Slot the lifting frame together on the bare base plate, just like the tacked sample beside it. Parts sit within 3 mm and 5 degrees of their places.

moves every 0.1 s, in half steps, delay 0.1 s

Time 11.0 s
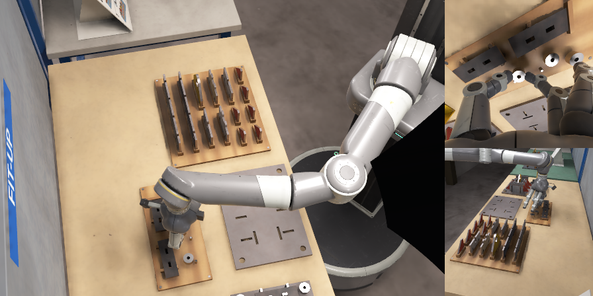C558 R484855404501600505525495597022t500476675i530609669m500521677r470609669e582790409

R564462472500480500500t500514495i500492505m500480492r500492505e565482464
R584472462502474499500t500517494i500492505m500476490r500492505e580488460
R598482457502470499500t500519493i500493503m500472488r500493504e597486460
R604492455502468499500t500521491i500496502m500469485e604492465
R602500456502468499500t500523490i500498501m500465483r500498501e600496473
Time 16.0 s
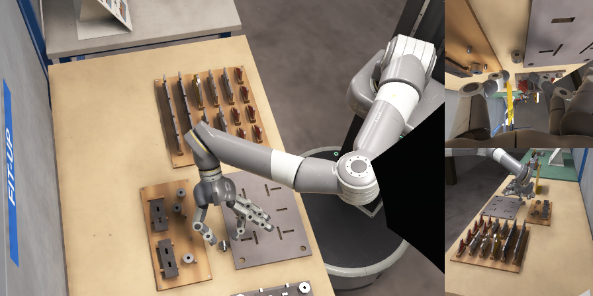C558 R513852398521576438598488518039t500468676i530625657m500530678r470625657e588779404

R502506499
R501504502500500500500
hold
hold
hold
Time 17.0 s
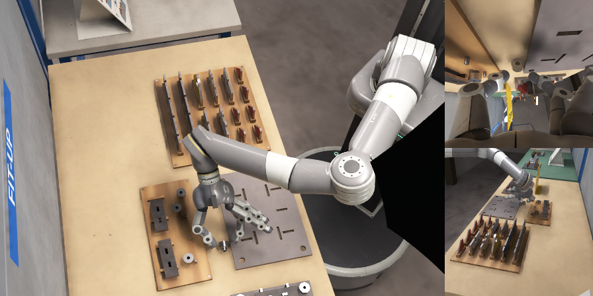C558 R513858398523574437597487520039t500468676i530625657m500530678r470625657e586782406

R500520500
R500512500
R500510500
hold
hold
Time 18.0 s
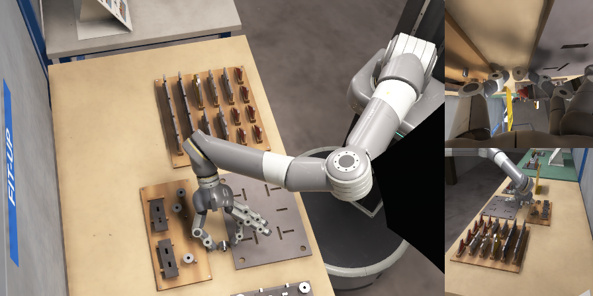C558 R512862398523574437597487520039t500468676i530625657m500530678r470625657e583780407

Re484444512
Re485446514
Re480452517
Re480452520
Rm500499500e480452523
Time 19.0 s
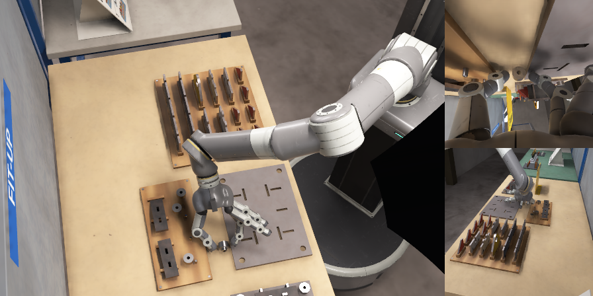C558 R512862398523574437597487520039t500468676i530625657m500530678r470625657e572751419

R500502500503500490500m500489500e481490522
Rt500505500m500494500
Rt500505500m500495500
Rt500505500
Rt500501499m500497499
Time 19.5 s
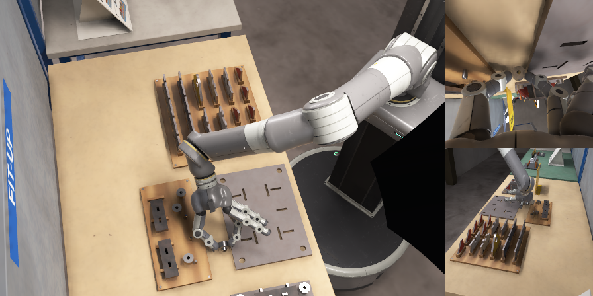C558 R512862398526574437597483519024t500475676i530625657m500522678r470625657e568748424

Rt500505498i500496503m500490497r500498502
Rt500510496i500493506m500482493r500494505
Rt500513495i500492506m500477491r500491507
Ri500492506r500492507
Rt500513496i500492506r500492506
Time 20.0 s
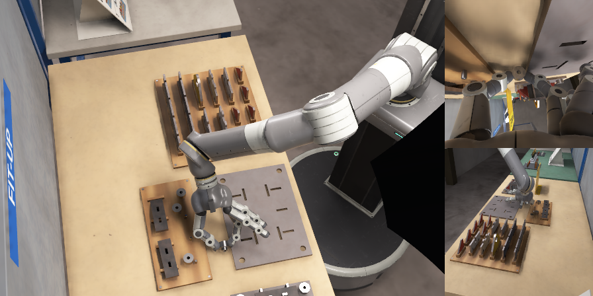C558 R513862398526574437596482519019t500477675i530617662m500520677r470618663e568748424

Ri500492505r500492506
R498496501t500512496i500492505r500492505
R498486501503500500500i500492505r500492505
R502480499512502503500t500509497i500492505m500484494r500492505
R503480498523504508500t500504499i500492504m500491498r500492505
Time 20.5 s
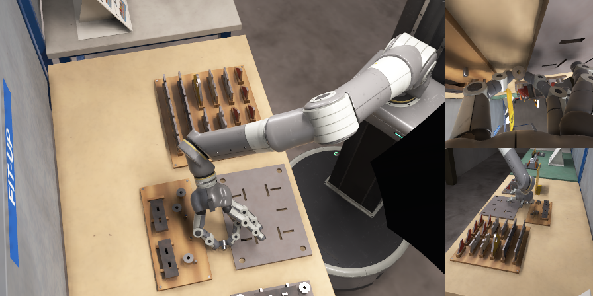C558 R512861398526575439597482519019t500477675i530606670m500519677r470606671e568747424

R506482495537506513500i500492504m500491497r500494503
R510482493548508517500t500506498i500493504m500489496r500497501
R511482492550506517500t500507497m500488495r500499500
R511484492548504517500t500508497i500497502m500487495r500497501
R510488493543492518500t500509497m500486495
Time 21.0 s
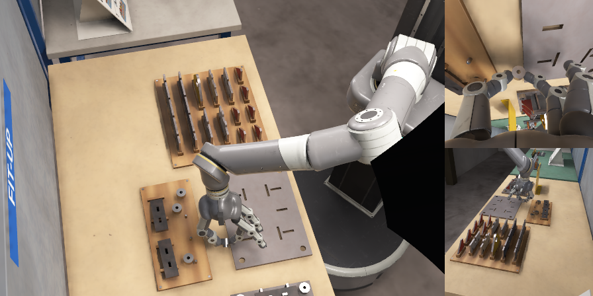C558 R514856398512595471599490508020t500476675i530596676m500519677r470599674e590743410

R510492493539480519500t500510497m500484494r500496502
R510492493529472516500
R511494494521468512500t500511497
R513494498512460509500
R518494497505452504500
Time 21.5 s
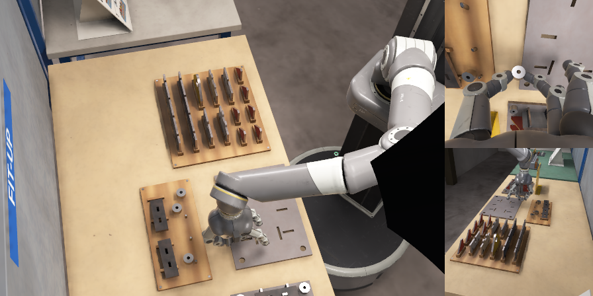C558 R517854397501600499596500529019t500477675i530595677m500519677r470595676e607747402

R520492497500444500500t500509497m500485495
R522494496499440498500m500486495
R522494496500438500500t500508497m500487495
R522494496500438500500
R525496496502440499500t500507498m500488496
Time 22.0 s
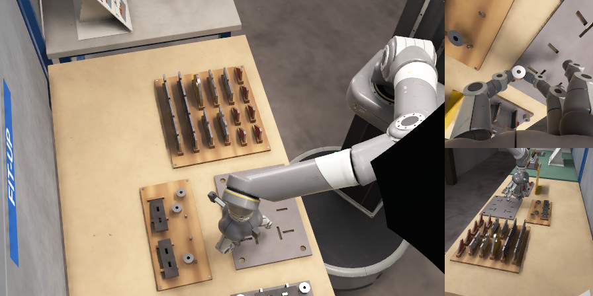C558 R523853395500600500565500576019t500477676i530595677m500519678r470595677e610739404

R522498496500440500500e507474510
R522498496500440500500
R522498496500442500500m500489496
R518500497502450503500
R513502498503460508500
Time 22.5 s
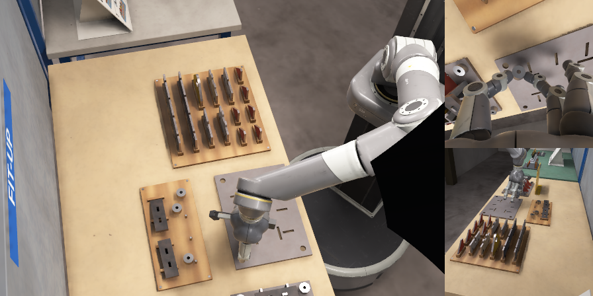C558 R528852394499600500513500599020t500476676i530595677m500520678r470595677e611731408

R515502496504466519500t500506498m500490497
R515502496506470531500
R517504500507480540500
R517506500506490545500
R516510498504500549500
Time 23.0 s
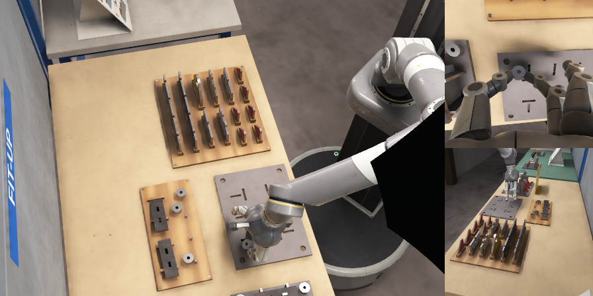C558 R532854394474597503486494599020t500476676i530595677m500520678r470595677e625727407

R514512499503506555500m500491497
R512514499501506552500
R507512500501506544500
R501510502501506532500t500505498
R502510499500504520500
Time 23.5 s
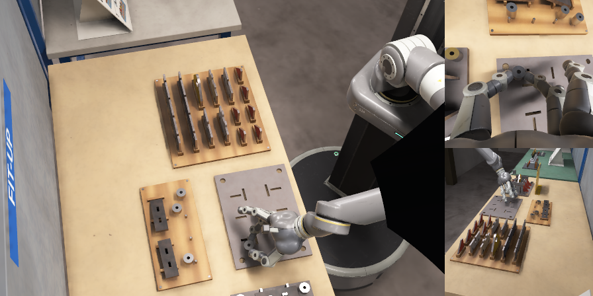C558 R534857394436577507494486599020t500476676i530595677m500520678r470595677e656745402

R500510500500502510500
R500510503501500504500t500506498
R498506501m500490497
Rt500507498m500489496
hold
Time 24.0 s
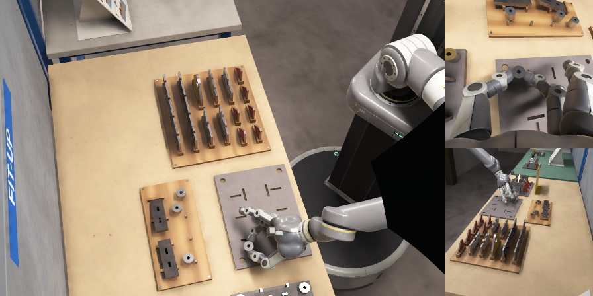C558 R534859394431572507496486599020t500476676i530595677m500520678r470595677e664756401

hold
R500502500
R500504500
R500506500
R500506500
R500506500
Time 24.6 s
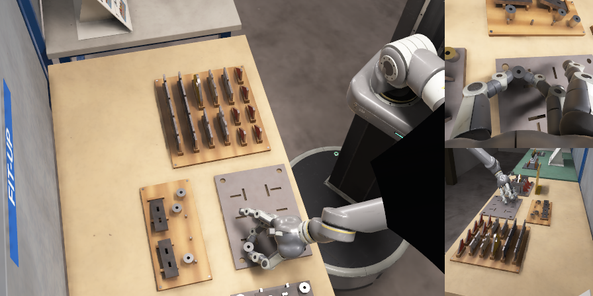C558 R534860393431572507496486599020t500476676i530595677m500519678r470595677e664757401

R500506500
hold
R500500500
hold
hold
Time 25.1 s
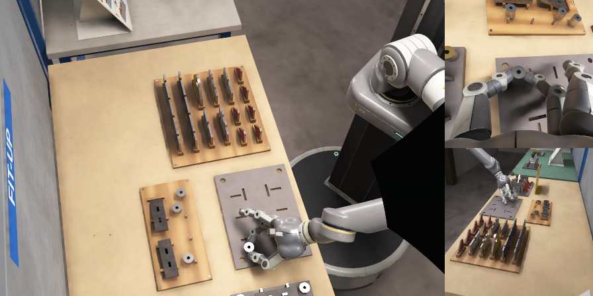C558 R534860393431572507496486599020t500476676i530595677m500520678r470595677e664757401

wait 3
Rt500506498m500491497
Rt500503499m500496499
Rt500499500m500501500
Rt500498500m500502500
Rt500497500m500502500
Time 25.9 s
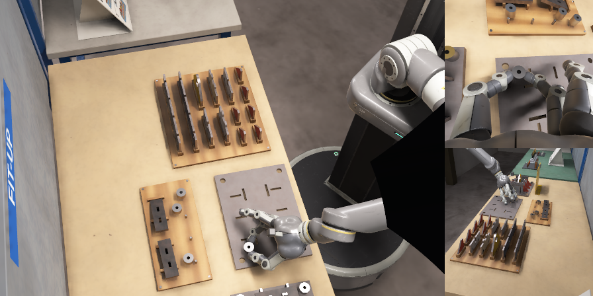C558 R534860393431572507496486599021t500476676i530595677m500521678r470595677e664757401

Rt500495500m500503500
Rt500490500i500511494m500509499r500511494
Rt500489500i500517491r500517491
Rt500489501i500520488m500506500r500519489
Rt500491501i500516489r500516489
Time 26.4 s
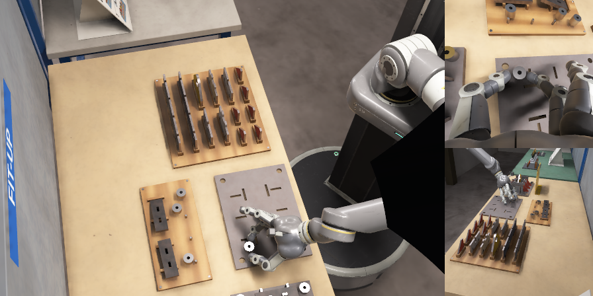C558 R534860394431572507496486599036t500469675i530603672m500529678r470604672e664757401

R500502500i500513490r500510492
Ri500509492r500509492
Ri500506495r500507494
hold
hold
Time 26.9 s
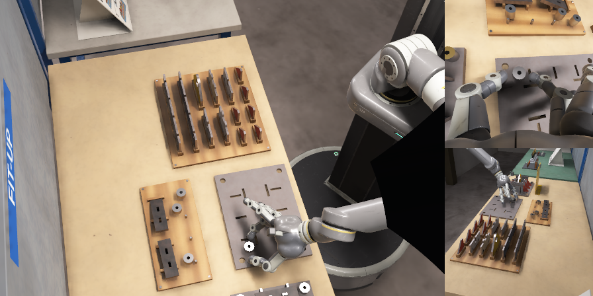C558 R534860394431572507496486599044t500464675i530623658m500531678r470622659e664757401

R498500501501498494500t500502501m500498500
R497496500500496487500t500504501
R493492500502494476500t500501500m500499500
R491486502502492466500t500504499i500499501m500494499r500498502
R487482502502490459500t500502500i500501500m500500501r500499500
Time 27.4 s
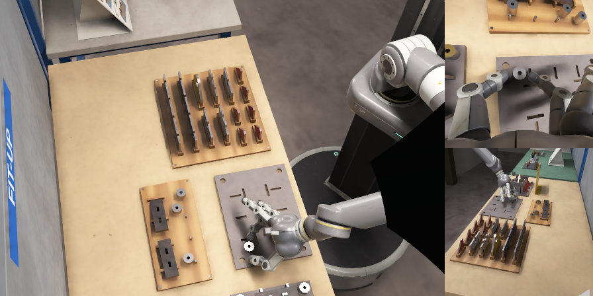C558 R534859393438578506492486599040t500466676i530624657m500529678r470625657e655746401

R486484501503490450500t500502500m500501500
R486492501502490446500r500501499
R487498500502490449500r500503497
R490502500502492456500r500503497
R494504502502494466500r500505496
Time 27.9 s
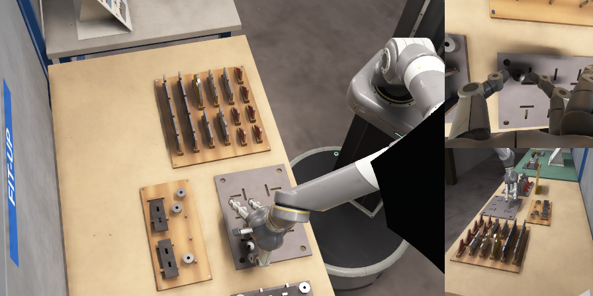C558 R531857394477597504478491597038t500468676i530624658m500529678r470621660e623728407

R497506502502496476500r500503497
R498504501501498482500
R499502498r500504496
R499502498501500494500r500503497
Rr500503497
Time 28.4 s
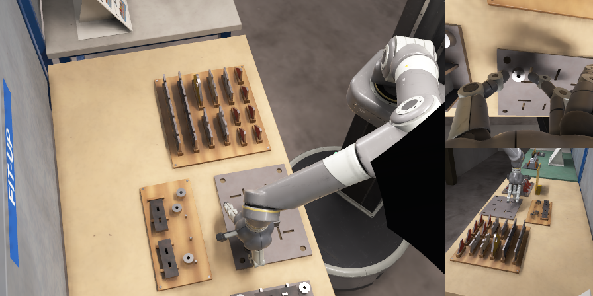C558 R531858394497600505473495596038t500468676i530624658m500530678r470620661e610730408

R500500500499500498500r500503497
Rr500503497
Rr500503497
Rt500504500m500496500r500506494
R500502500t500505500m500495500r500507494
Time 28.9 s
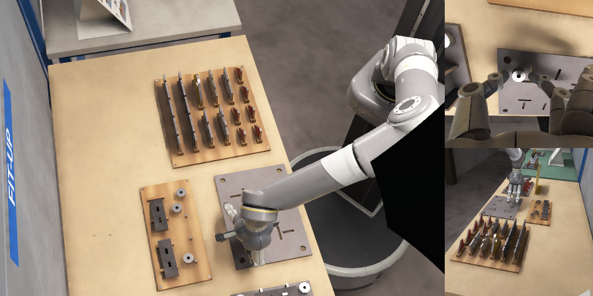C558 R531858394499600505473495596038t500468676i530624658m500530678r470618663e609730408

R500504503t500505500m500495500
Rt500505500m500495500
R500502500t500505500m500495500
Rt500505500m500495500
Rt500501500m500499500
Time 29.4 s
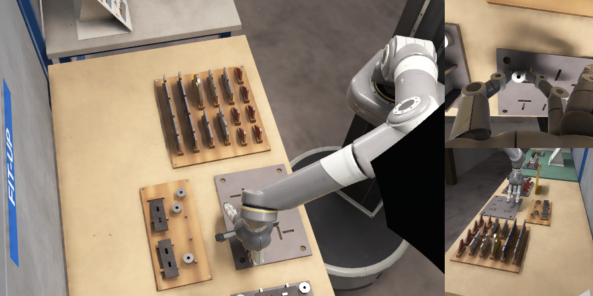C558 R531859394499600505473495596025t500474676i530624658m500523678r470624657e609730408

Rt500509497i500499501m500486495r500498501
Rt500518493i500495504m500472488r500495504
Rt500525489i500492507m500462481r500492507
R500498500i500492507m500464481r500493506
R500486500t500525489i500492506m500463481r500494504
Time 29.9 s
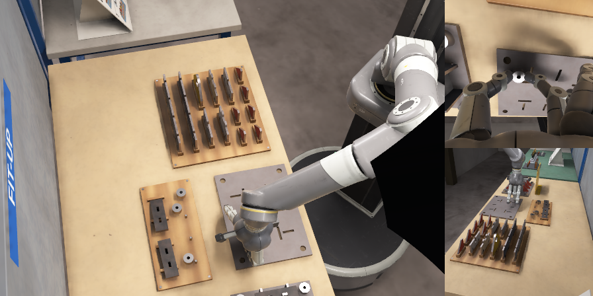C558 R531859394499600505473495596020t500477675i530619662m500520678r470616665e609730408

R499474498500498500500i500492506r500494504
R493466488500488500500i500495504r500495503
R486464475503478500500r500493504
R482480469503472500500
R479498466500470500500r500493504
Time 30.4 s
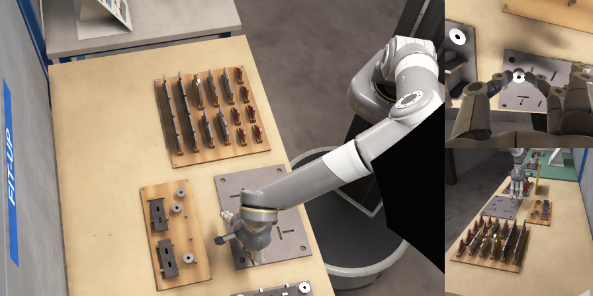C558 R529851390498600505462494592020t500477675i530608670m500520677r470606671e609727410

R486514478500480500500i500499501r500494503
R494524489500490500500
R500522497r500496502
R500512500r500496502
R498506501
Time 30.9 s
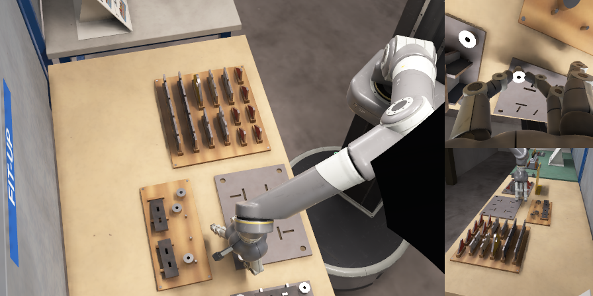C558 R526856386497600506450494586020t500477675i530606671m500520677r470599675e605731409

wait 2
Rr500498500
hold
R500504500
R501508502498500501500
R501508502
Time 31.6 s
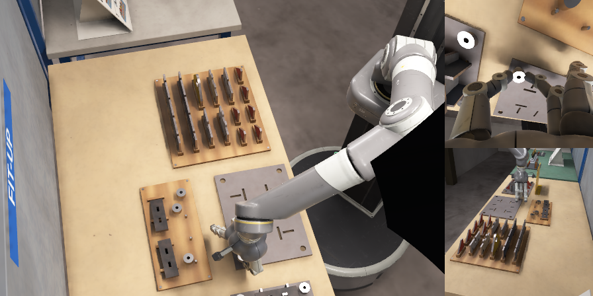C558 R526857386497600505450494586020t500477675i530606672m500520677r470594676e605732409

R500508500
R500508500
R500508500
R500508500
R500508500
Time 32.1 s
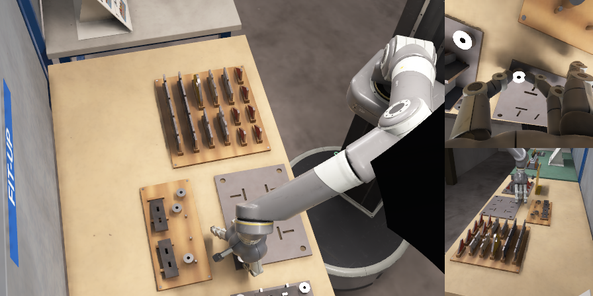C558 R526859386497600505450494586020t500477675i530606672m500520677r470594676e605733408

R500508500
R500508500
hold
hold
Rt500512496m500480492
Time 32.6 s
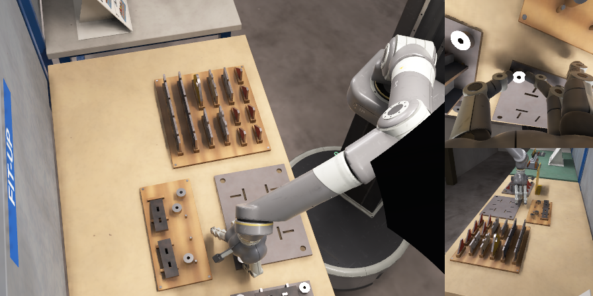C558 R526861386497600504450495586020t500477675i530606672m500521678r470594676e604733408

Rt500499500i500501500m500499500
R500502500t500498500m500501500
R500498500t500497500m500502500
R500486500t500496500i500500501m500502499
R498470501t500494500i500505497m500505499r500509496
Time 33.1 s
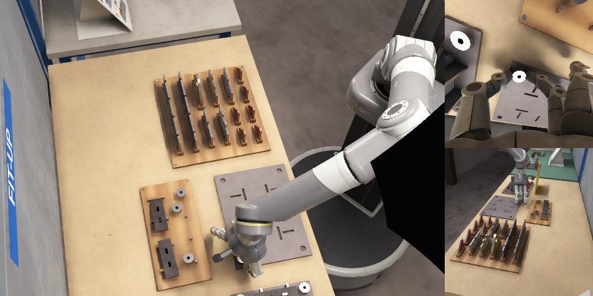C558 R526860386497600504450495586026t500475675i530606671m500524678r470594676e604733408

R487452500i500511492m500505500r500516492
R469444498500498500500t500496501i500513491r500521488
R433448497500494497500i500508494r500519488
R402460499500492497500i500506495r500514489
R384476499500492500500i500507493r500509493
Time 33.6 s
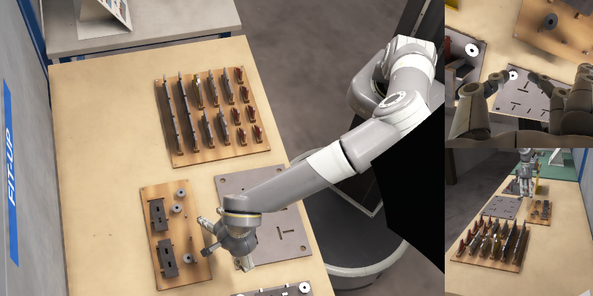C558 R516847385497600504447495585036t500469676i530617664m500529678r470618663e601730411

R386490498500492500500i500507494
R405504496500494500500r500503498
R426518498498496501500
R459526498
R484526499r500501499
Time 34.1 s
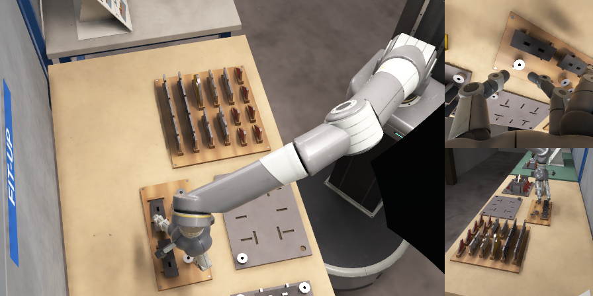C558 R490847385497600505443494582037t500469676i530625657m500529678r470624658e579744416

R497522500
R502514499
hold
hold
R500500500
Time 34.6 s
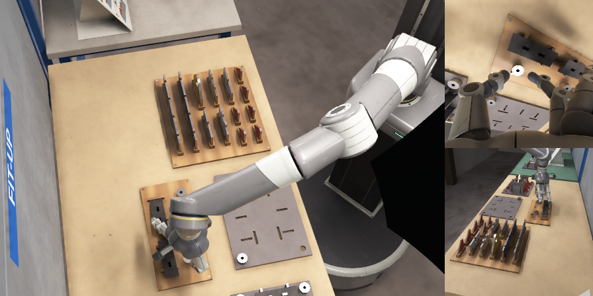C558 R489851385497600504443495582037t500469676i530625657m500529678r470623658e577747416

hold
R500502500
R502512499
R502524499
R500528500
R498524501500498500500
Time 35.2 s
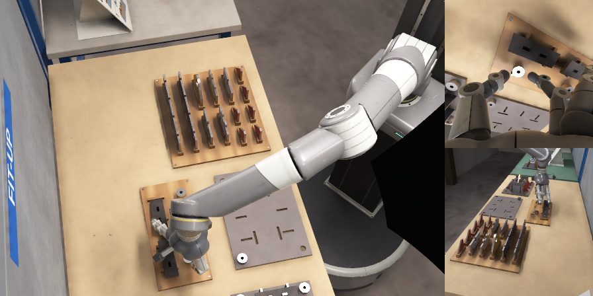C558 R489854385497600504443495582037t500469676i530625657m500529678r470623658e577749416

R500516503
R501510502
R500506500
hold
R500500500
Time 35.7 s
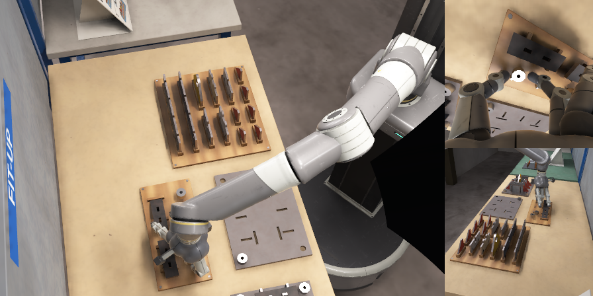C558 R489859385497600504442495581037t500469676i530625657m500529678r470623658e576751415

hold
Rt500504500m500496500
Rt500505500m500495500
R498502501t500505500
Rt500505500m500495500
Rt500505500m500495500
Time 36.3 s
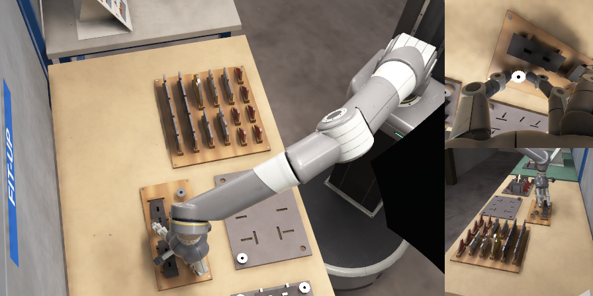C558 R489859385497600504442495581028t500473676i530625657m500524678r470623658e576751415

Rt500505500m500495500
Rt500504499m500494498r500501499
Rt500513495i500497503m500479492r500498502
Rt500522490i500493506m500466483r500494505
Rt500525489i500491508m500463481r500491507
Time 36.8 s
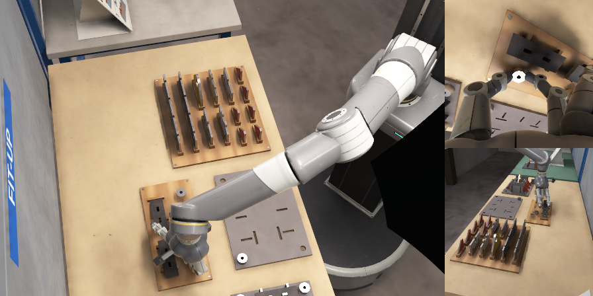C558 R489859385497600504442495581021t500476676i530623658m500521678r470622660e576751415

R500498500t500525489i500492506m500462481r500491507
R500490500i500492506r500494504
R503478500i500493505r500497502
R517468502500494500500i500497502
R534462505500486500500e532454493
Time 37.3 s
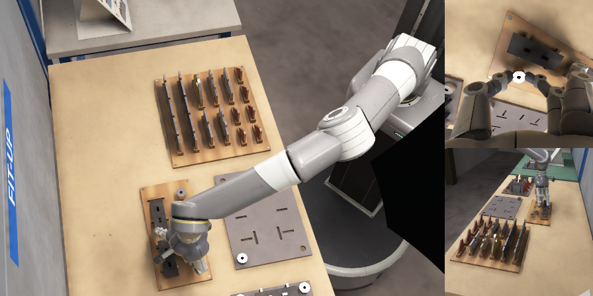C558 R489856385497600504441495581020t500477675i530608671m500521678r470606672e576750416

R558466507500478500500e548440491
R574476509502470499500e559432496
R588482511502464499500e563430501
R594486512502462499500
R597490513502460499500
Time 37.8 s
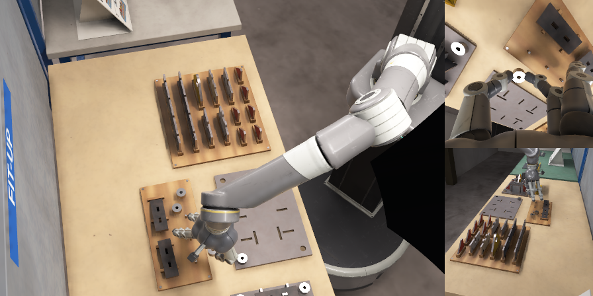C558 R508849387495600503422495562020t500477675i530605672m500521678r470606672e590733415

R597492513502460499500
R597494513502460499500
R594496512502460499500
R594498512502462499500
R595500514502462499500
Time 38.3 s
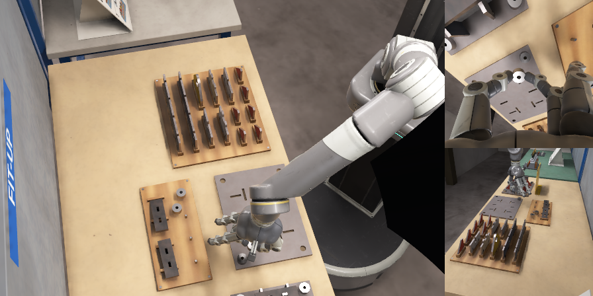C558 R535847391494600501404494528020t500477675i530605672m500521678r470606672e605715420

R597502513502460499500
R594504512502462499500
R588508511500464500500
R578512511500468500500
R564518509502474499500
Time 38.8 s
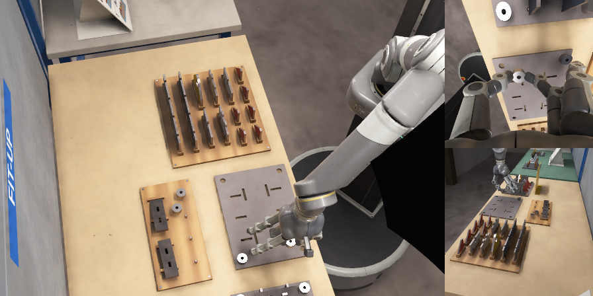C558 R560849394493600499401493491020t500477675i530605672m500521678r470606672e616703428

R548522507500480497500
R525524504500490497500
R508524501
R503518500
R500512500500500500500
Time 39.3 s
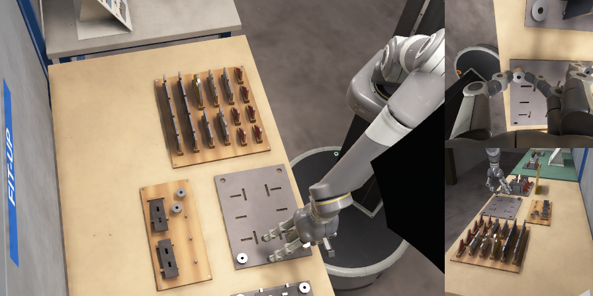C558 R569855395495600499402495480020t500477675i530605672m500521678r470606672e617703428

hold
hold
hold
R500500500
R500504500
R498506501498500501500
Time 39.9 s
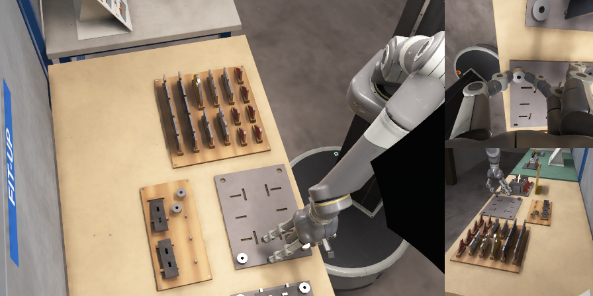C558 R569856395495600499402494479020t500477675i530605672m500521678r470606672e617704427

R500508500
R500508500
R500508500
R500508500
R498508501
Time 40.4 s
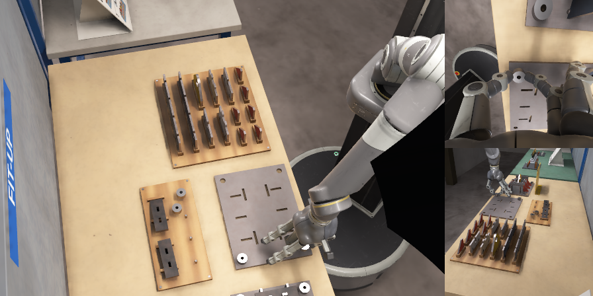C558 R569859395494600498402494479020t500477675i530605672m500521678r470606672e615705426

R498510501
R500510500
R500508500
R500504500
hold
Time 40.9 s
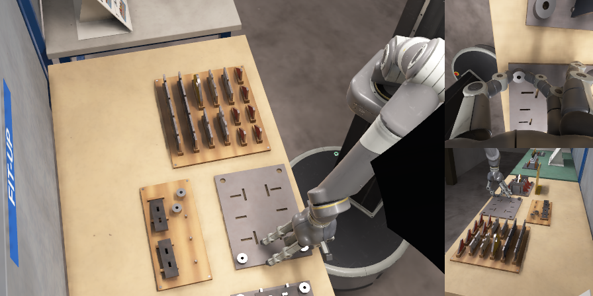C558 R569861395494600498402494479020t500477675i530605672m500521678r470606672e614707425

hold
R500500500t500513495i500501499m500480492r500501499
R500498500t500500501i500501500m500499500r500501500
Rt500498500m500501500r500501500
R500494500t500497500i500502499m500502500
R500482500t500497499m500503499
